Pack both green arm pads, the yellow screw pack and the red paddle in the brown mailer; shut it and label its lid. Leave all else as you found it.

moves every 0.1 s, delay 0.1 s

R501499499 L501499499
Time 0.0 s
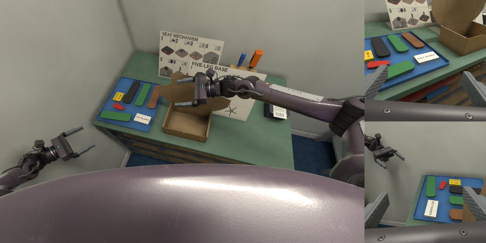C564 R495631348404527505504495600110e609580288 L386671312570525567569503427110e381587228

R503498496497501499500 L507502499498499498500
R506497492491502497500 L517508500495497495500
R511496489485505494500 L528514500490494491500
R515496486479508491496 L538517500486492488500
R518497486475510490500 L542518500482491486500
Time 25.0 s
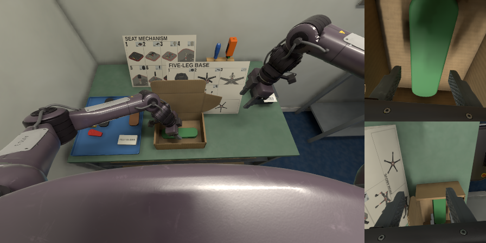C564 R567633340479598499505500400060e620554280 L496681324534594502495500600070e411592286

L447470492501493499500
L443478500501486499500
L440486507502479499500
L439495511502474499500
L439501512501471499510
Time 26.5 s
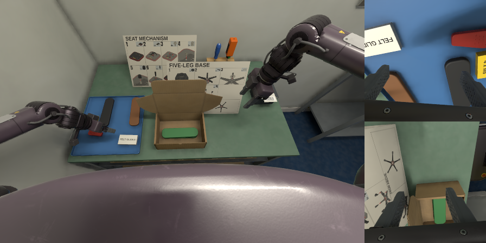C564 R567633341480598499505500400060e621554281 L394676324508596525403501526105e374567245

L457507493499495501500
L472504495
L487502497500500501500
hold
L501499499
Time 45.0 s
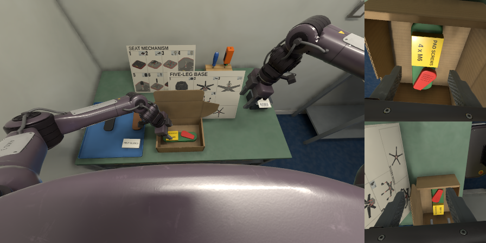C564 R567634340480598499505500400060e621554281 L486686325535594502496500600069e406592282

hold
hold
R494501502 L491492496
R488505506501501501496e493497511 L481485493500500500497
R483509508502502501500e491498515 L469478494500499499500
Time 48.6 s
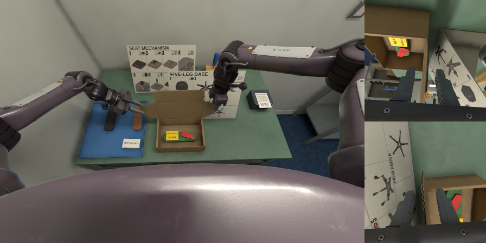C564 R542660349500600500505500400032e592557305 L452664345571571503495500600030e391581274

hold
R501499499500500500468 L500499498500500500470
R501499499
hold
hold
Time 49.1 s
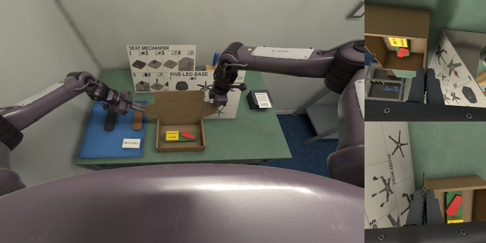C564 R542660349500600500505500400002e592557306 L452664345571571503495500600002e391581275

hold
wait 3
R500498497 L501499497
hold
hold
hold
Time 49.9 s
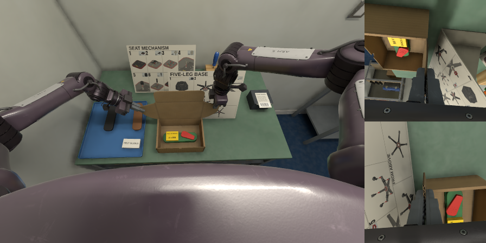C564 R542660349500600500505500400002e592557305 L452664345571571504495500600002e391581274

R500498494500507500500 L502499493500494501500
R500499489500514500500 L502499488500487501500
R499498486501517500500 L503499486500483500500
R499498487500519500500 L503499486500481500500
R497499488500521500500 L505500487500479500500
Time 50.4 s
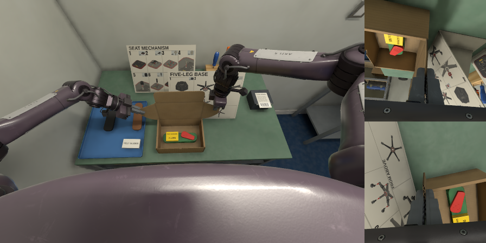C564 R542659345500600500488501401002e595558304 L453664341569571516478500598002e385582263

R496500487500523500500 L506500487500477500500e488496475
R495500487501524501500 L508500487500477500500
R494500486502525501500e504504497 L509500486501477500500
R493500485503525501500e502504498 L510501485503476500500
R492500485504524501500e504505497 L511502485504476499500
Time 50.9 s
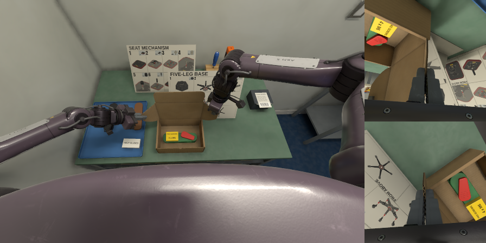C564 R540660339500600502447502415002e597561302 L455664335556570544439499579002e378579248

R491502484505525502500 L513502486505476499500
R489502485505526503500 L514503486506475498500
R488503485506526503500 L516504487506475497500
R488504486507526504500 L516504488507475497500
R488505487507525505500 L516505489507476496500
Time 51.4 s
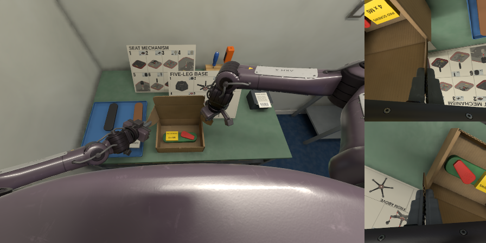C564 R534661331500599513411506456002e599566301 L462665328525562574407495535002e385594241

R488505488507524505500e497508500 L516506490507477495500
R488507488509523506500 L516508490509478495500
R488509488512521506500 L514511489512479495500
R493513486516513505500 L509514487516487497500
R497516484519504503500 L504516487519496499500
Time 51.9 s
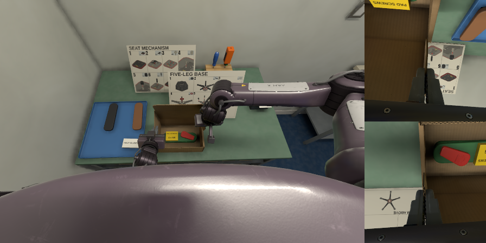C564 R527666325499595531400500497002e598574299 L469670322494545589400501492002e409617235

R499517485519500501500 L501516488519500501500e525513486
R499516487517500501500e505507494 L501515491518500501500e529513483
R499515489515500501500 L501513493516500501500e531513484
R501513492513499500500 L502512494514500501500e531511487
R502508497507499500500 L502507496508500501500e521507493
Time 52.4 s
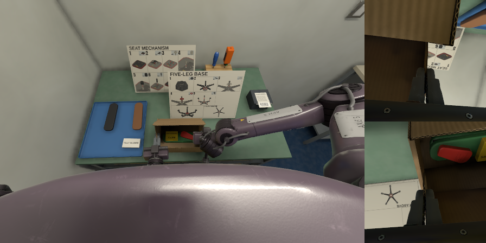C564 R527674318498579561400498499002e594575302 L470678318493514599400503493002e423624228

hold
hold
L500499499
hold
hold
L500499500
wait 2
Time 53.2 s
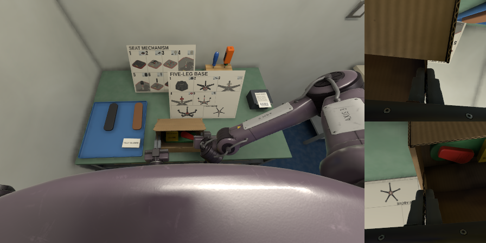C564 R527676318497577564400498498002e593574303 L470680317493510599400503493002e425624227

hold
R500500498500500500524
hold
hold
R499499499
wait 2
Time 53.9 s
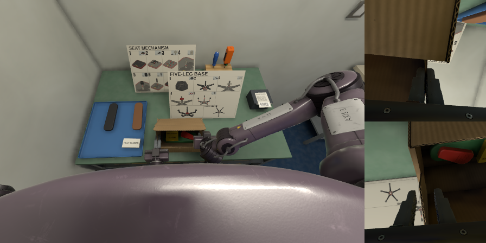C564 R527676318498577564400498498026e593574302 L470680317493510599400503493002e425624227

R500495495
R501487489
R504483482500498499500
R509485475499494497500
R514488477497490495500
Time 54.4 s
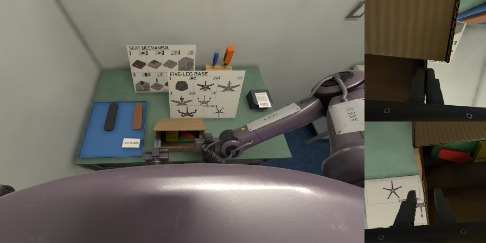C564 R528670312497577563400499496026e595573301 L470680317493510599400503493002e425624227

R517489485495486493500
R519490490494484492500e527476486
R519487493493482491500e552488463
R518480496493478490500e557491451
R512473500493473490505e546490451 L500499499
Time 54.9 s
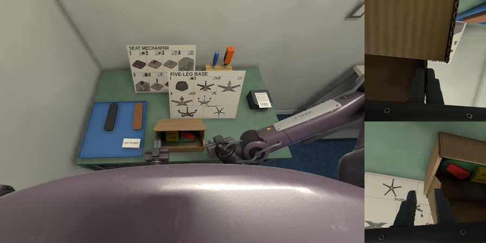C564 R539662306490585551409513461026e613559291 L470680317493510599400503493002e425624227

R504470501493471490500e530492463
R495468501494471491515e515495480
R486466501495471493500e502491497
R479465502497471494525e492485512
R471465503499470495500e485484521
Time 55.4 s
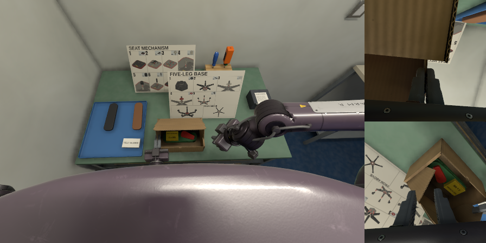C564 R535644307479592534447518417026e620554282 L470680318493510599400502493002e424624227

R463469507501470497536e481485527
R458475512504472499500e477486529
R455483516505474500520e473489529
R453492520506476501500e471495528
R454500522506482501500
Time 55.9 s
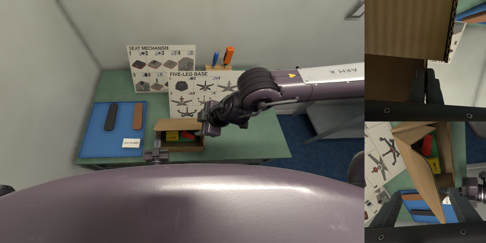C564 R512633314466590526496526403070e607547297 L470680317493510599400502493002e425624227

R459510521505490502500
R469516513504496502500
R484516500
R495517489
R500519483
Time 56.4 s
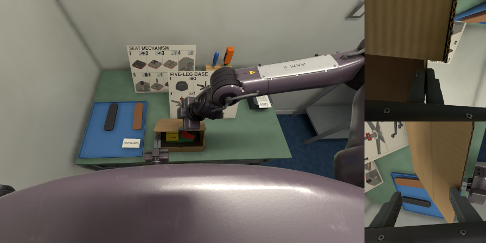C564 R498640318461588527505531405070e596553304 L470680317493510599400502493002e425624227

R501522482e497512501
R501525485
R501527490
R501529495
R501529500
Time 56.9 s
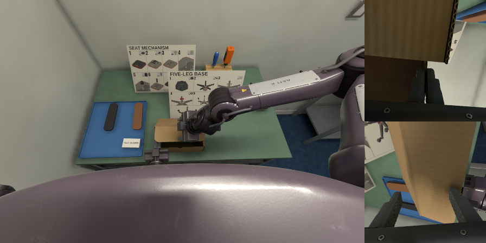C564 R498653313461588527504531405070e594561305 L470680317493509599400502493002e426624227

R501527505e496512501
R501525510498500500500e494508502
R501523514494500499500
R501520517489501499500
R501519517483501499500
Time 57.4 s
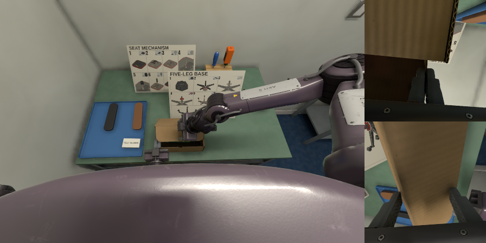C564 R498665320462590519505522403071e591565306 L470680318493510599400502493002e425624227

R501515515481500499500
R502511510484500499500
R502509506489501500500 L501498499502500500520
R502506501494501500500
R502504498
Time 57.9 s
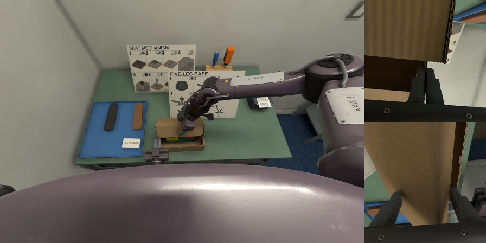C564 R498670325462593496505498400071e586567308 L470680317492510599400502492002e426624227

hold
hold
R502502498
hold
hold
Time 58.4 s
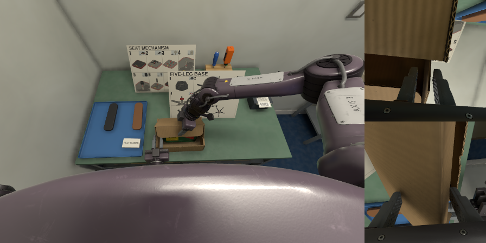C564 R498670325462593496505498400071e585567308 L470680317493509599400502492022e426624227

L500499494
L501498483e499498486
R502505496502500499500 L499497471498502500500e493493474
R502511492506500499500 L494493462496505500500e479485465
R502516489510501500500 L485489464492508501500e459475465
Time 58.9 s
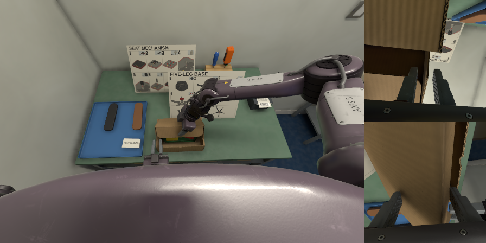C564 R497672323462593501505503400071e586568307 L469678306496512599400502496022e421621216

R502519489512501500500 L475486477486514501500e436461479
R502519489511500500500 L473485490485516501500
R502519490510500500500 L479488495488513501500
R502518488504501499532 L487492497493508501500
R503514481492501499500e493506501 L496496498497503501500
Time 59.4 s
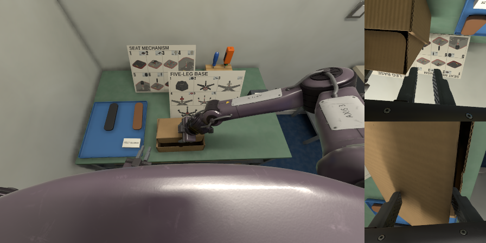C564 R499681319462591519504522403072e588575305 L459672299518534592402502518022e394601214

R503512479484500500532
R503513485484500500500
R502513493489500499500
R501512497494500499500
R501509498497500500500
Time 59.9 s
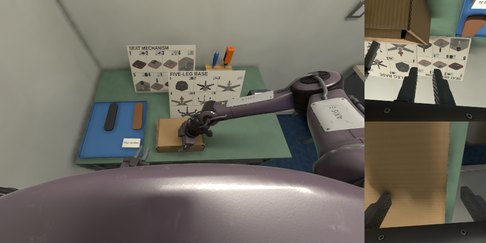C564 R499687313463593500505501400104e584577306 L458672299518535592402502518022e393601214

R501505499
hold
hold
R501489499 L503502504498503500500
R505477500 L507505509496507501500
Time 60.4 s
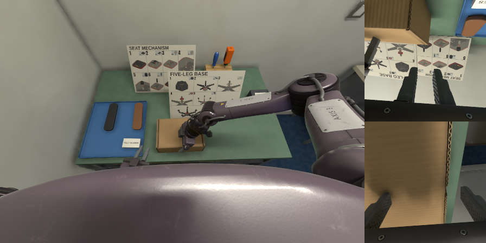C564 R499688313463593499505500400104e584578305 L458672299518535592402502519022e393601214

R522477508e522480497 L510507512494509502500
R541484515499500501496e531479491 L512508513493511503496
R552490519500501502500e536482485 L515508515492513504500
R556494521502501502487e535485482 L517509516490514504492
R558498521504501501500e532488480 L516507515490515505500
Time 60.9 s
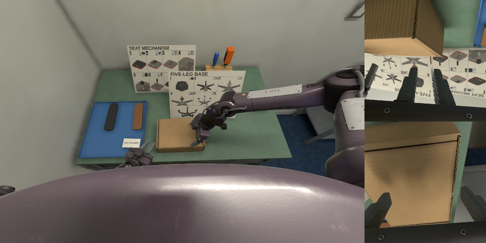C564 R520678322461592500504501400097e601567299 L465677308536550579409501540022e388598224

R557501522507502500485 L514505513490516507488
R556503523510502498500e529498473 L513505512490516508500
R557503523512503497491e527501471 L511504512491516508500
R558503523514504496500e524498472 L509502510491515509500
R558503523516504495490e520498474 L508501508491515509496
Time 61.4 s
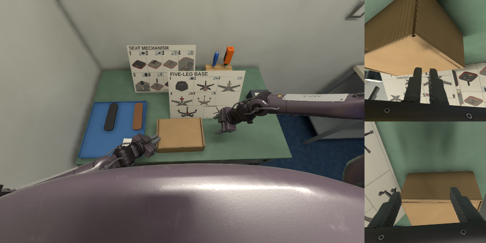C564 R551680335464591520499521402073e617565285 L472680316547568556424498565010e385596236

R559502523517504494500 L506499508492515510500
R559502523517504493491 L503497507492515510495
R559502523517504492500 L501496506492515511500
R559501522517504491495 L500495505492515511500
R559501521517504490500 L499493503492514510500
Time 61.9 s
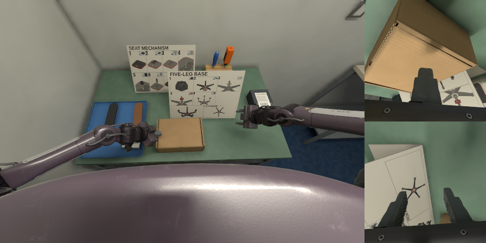C564 R581681348477585548497548412049e624565274 L473678320545583534444497583000e387596247

R559501520516504491500 L498491502493513510500
R559500519514503492500 L498491501494512509500
R558499518512503492500 L497493500495510508500
R556500516510502494500 L498494499496508506500
R551500514508501496500 L498495499497506504500
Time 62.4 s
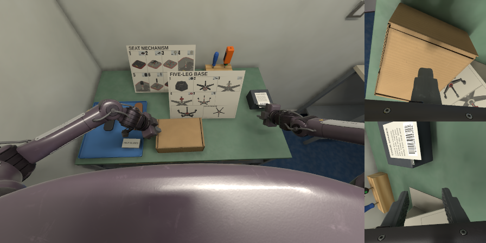C564 R616682361493570571502571430049e625570270 L472674321535593514465499594000e393596262

R539499510505501497500e494510507 L498497499498504502500
R525498505503501498500e495506508
R512498502 L498499499500500500500
hold
hold
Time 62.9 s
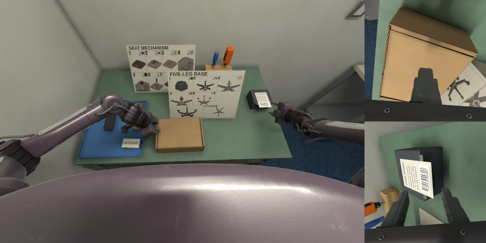C564 R629682364496567574504575434049e623572271 L472673321534593511468500595000e393596264

hold
R499499499 L500500499
hold
R498498500
hold
hold
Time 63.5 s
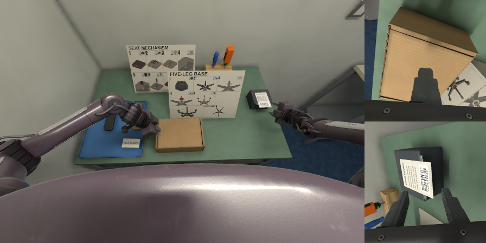C564 R629682364496567574504575433049e623572271 L472673321534593511468500595000e393596264

R499499499
hold
hold
R499506508
R498514517
R497517521
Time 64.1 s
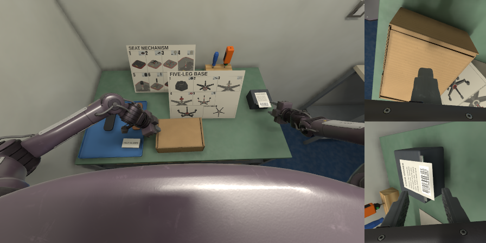C564 R629685369496567574504575433049e619576275 L472673322534593511468500595000e393596264

R498516519
R499513514
R499508509
R499502504
R499499500
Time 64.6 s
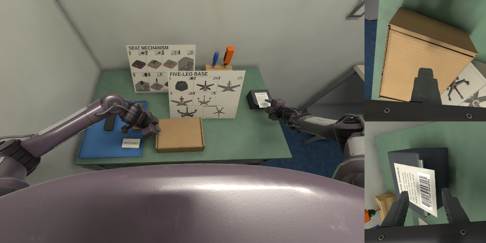C564 R628692376496567574504574433049e611586280 L472673321534593511468500595000e394596264

hold
R499499499500499500460
R499499499500499500460
R498498499500500500460
R499498499500500499460
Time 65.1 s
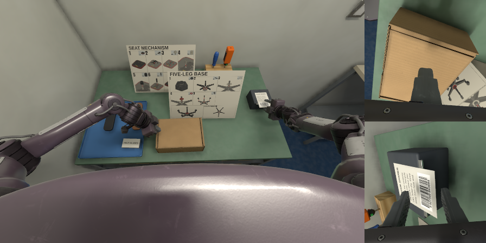C564 R628692376495567574504574433032e611587280 L472673321534593511468500595000e394596264

R500498498500500499468
hold
R500497504
R499504502499500500500
R499509499
